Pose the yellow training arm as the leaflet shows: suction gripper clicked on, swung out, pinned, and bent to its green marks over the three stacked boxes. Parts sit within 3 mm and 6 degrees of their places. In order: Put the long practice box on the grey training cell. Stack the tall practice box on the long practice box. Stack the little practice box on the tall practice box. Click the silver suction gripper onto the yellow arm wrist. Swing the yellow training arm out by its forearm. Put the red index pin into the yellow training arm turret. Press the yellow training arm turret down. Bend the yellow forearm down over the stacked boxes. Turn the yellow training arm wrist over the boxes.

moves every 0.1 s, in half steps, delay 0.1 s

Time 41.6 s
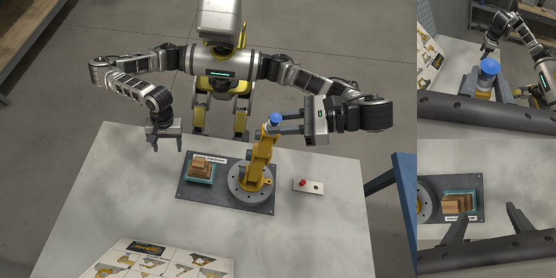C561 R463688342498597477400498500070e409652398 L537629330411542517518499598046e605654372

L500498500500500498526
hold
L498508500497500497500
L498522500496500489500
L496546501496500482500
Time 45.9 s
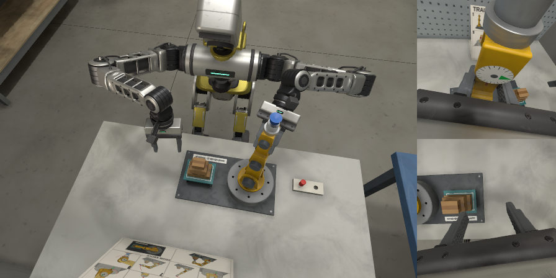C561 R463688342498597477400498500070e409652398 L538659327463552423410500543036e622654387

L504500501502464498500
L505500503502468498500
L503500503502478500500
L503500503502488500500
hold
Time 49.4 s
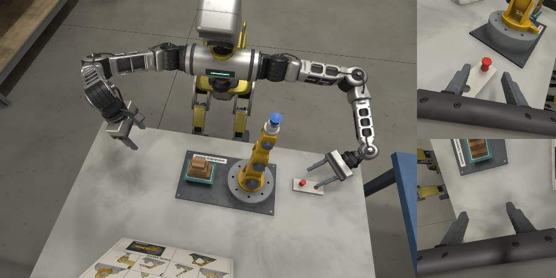C561 R440678348521598497482500402070e399656407 L600730331417547470466500594058e640683416

hold
L500500500
L498502498
L478512490
L458524484
L449530482
L453528483
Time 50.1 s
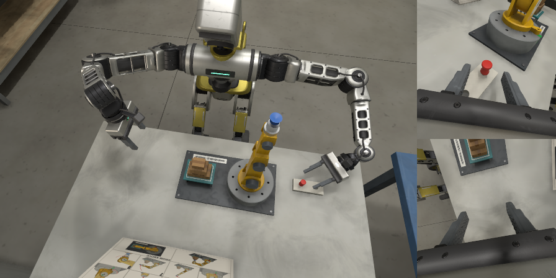C561 R440678348521598497482500402070e399656407 L594733329417547470466500594058e639681411

L471518490e494500481
Le499504494
hold
hold
L500500500500500500460
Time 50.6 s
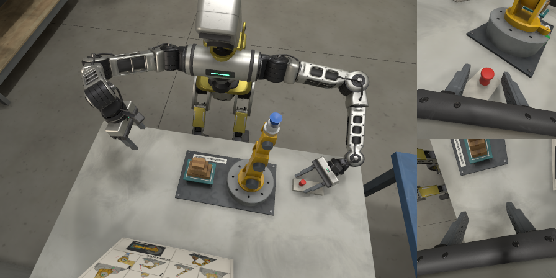C561 R440678348521598497482500402070e399657407 L589736327417547470466500594058e639681409

L500500500500500500460
L500500500500500500460
L500500500500500500478
L500496500
L500476500500502500500
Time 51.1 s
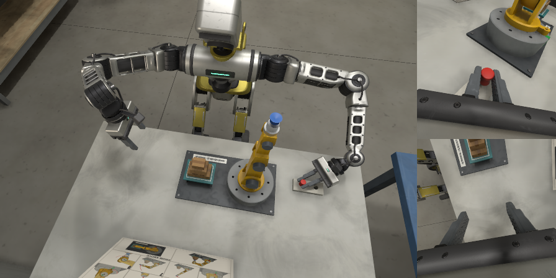C561 R440678348521598497482500402070e399657407 L589736327417547470466500594020e639681409

L498454502500504500500
L481436508500508500500
L459428519500514502500
L433440533499522504500
L415460543499526504500
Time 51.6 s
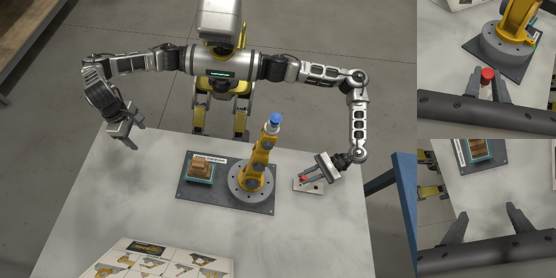C561 R440678348521598497482500402070e399657407 L583722330414546477474500596020e639681412

L407470551498530502500
L407474553498534502500
L407478553500534502500
L406482549500532500500
L404484539500528498500
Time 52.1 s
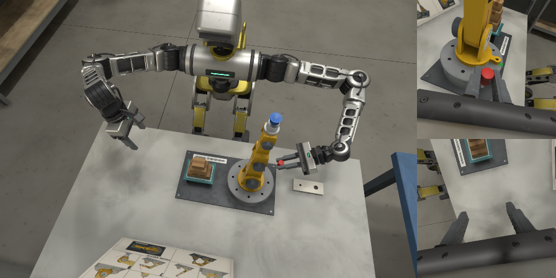C561 R440678348521598497482500402070e399657407 L558715343410545502502500600020e637678405

L406488528501522496500
L428502515501516496500
L457514507500508498500
L482512502
L494504501500500500500
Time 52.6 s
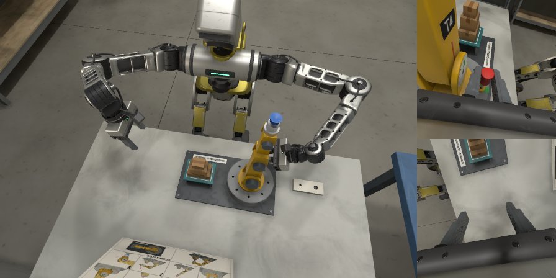C561 R440678348521598497482500402070e399657407 L540715348413547516518500598020e632674394

L500500500
hold
hold
hold
L500508498
L499518496
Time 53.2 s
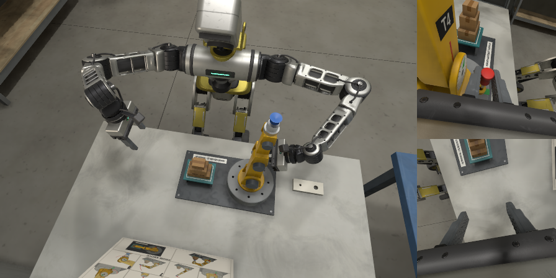C561 R440678348521598497482500402070e399657407 L540716348413547516518500598020e632674394

L500522498
L500522500
L500520500
L500522498
L500522500
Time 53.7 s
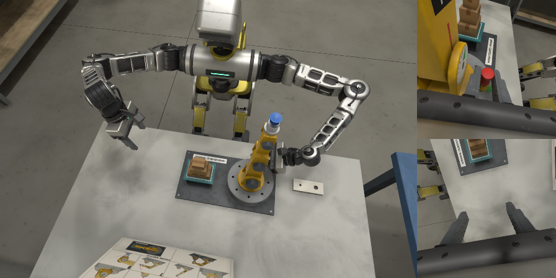C561 R440678348521598497482500402070e399657407 L539721347413547516518500598020e631676392

L500522500
L500514500
hold
L500502500
hold
L500502500500500500513
hold
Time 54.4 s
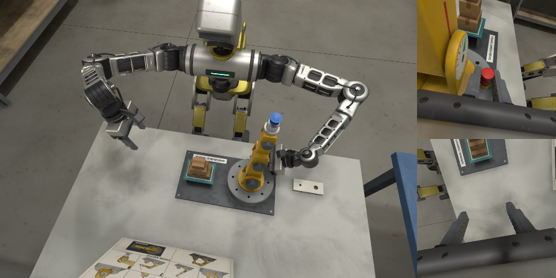C561 R440678348521598497482500402070e399657407 L539724347413547516518500598020e631677392

hold
hold
L504498491
L524484489499498504500
L544464485500498508500
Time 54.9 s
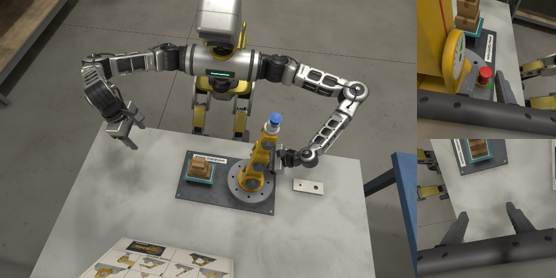C561 R439678348521598497482500402070e399657407 L541723347413546516518500598033e631677393

R502500500 L551434497501500514500
L546408503502500520500
L540396494504500528500
L534392476505500534500
L527392462506502538500
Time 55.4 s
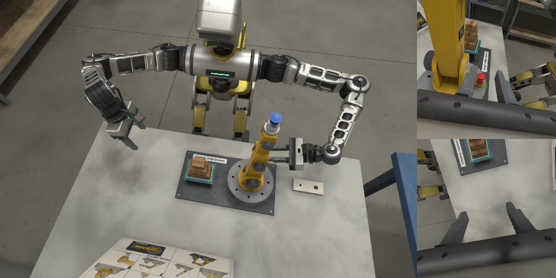C561 R440678348521598497482500402070e399657407 L553700345405526517518501598033e635678401

L519392453508502537500e483482469
L507394447508500537500
L497392447508500537500
L486394454510500537500
L475396460510500537500
